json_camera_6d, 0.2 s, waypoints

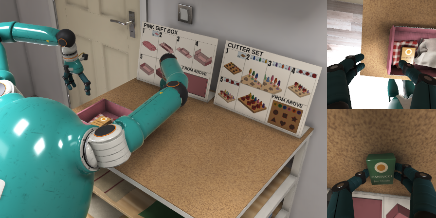R 36 -29 1699, 7 71 70, -95 -16 26, 50, tips 0 -34 146, 12 34 146, -12 34 147. L -352 -85 1554, 8 78 62, 81 31 -50, 78, tips 0 48 145, 12 -47 146, -12 -47 146. Base. Camera 897, 0 -85 -53
{"right": {"position": [0.036, -0.029, 1.699], "rotation": [-0.294, 0.687, -0.664, -0.953, -0.160, 0.256], "gripper": 0.050, "thumb": [0.000, -0.034, 0.146], "index": [0.012, 0.034, 0.146], "middle": [-0.012, 0.034, 0.147]}, "left": {"position": [-0.352, -0.085, 1.554], "rotation": [0.584, -0.540, 0.606, 0.808, 0.311, -0.501], "gripper": 0.078, "thumb": [0.000, 0.048, 0.145], "index": [0.012, -0.047, 0.146], "middle": [-0.012, -0.047, 0.146]}, "base": [0.000, 0.000, 0.000]}

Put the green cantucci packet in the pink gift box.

{"right": {"position": [0.036, -0.029, 1.699], "rotation": [-0.294, 0.687, -0.664, -0.953, -0.160, 0.257], "gripper": 0.035, "thumb": [0.000, -0.025, 0.143], "index": [0.012, 0.026, 0.145], "middle": [-0.012, 0.027, 0.146]}, "left": {"position": [-0.367, -0.092, 1.565], "rotation": [0.583, -0.541, 0.606, 0.808, 0.314, -0.498], "gripper": 0.079, "thumb": [0.000, 0.049, 0.145], "index": [0.012, -0.048, 0.146], "middle": [-0.012, -0.048, 0.146]}, "base": [0.000, 0.000, 0.000]}
